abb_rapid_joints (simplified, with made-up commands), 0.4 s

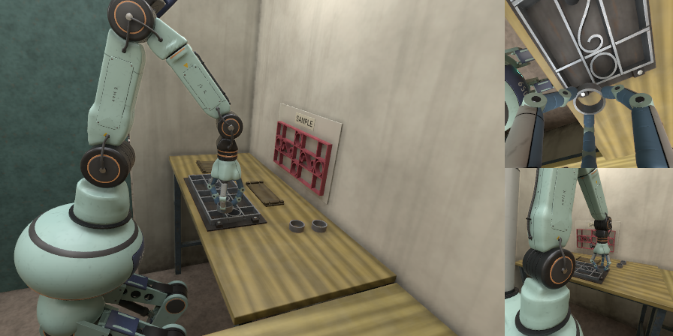R joints -1 -5 135 -1 38 44, 295 0 78, 0 -1 -100, 74 -67 1, 42, tips 0 -28 146, 25 15 146, -26 16 146. Torso joints 105. Base. Camera 209 -833 507, 18 92 -34, 98 -17 8
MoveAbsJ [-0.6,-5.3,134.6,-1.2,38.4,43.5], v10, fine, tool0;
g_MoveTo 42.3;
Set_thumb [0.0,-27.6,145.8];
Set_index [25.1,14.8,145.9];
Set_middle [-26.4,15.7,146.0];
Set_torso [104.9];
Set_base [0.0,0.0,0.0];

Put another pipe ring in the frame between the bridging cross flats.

MoveAbsJ [-20.5,-5.4,136.6,-7.1,37.5,67.7], v300, fine, tool0;
g_MoveTo 27.3;
Set_thumb [0.0,-2.2,133.6];
Set_index [-5.9,-2.2,127.9];
Set_middle [3.6,-4.3,128.0];
Set_base [-0.3,0.2,0.0];
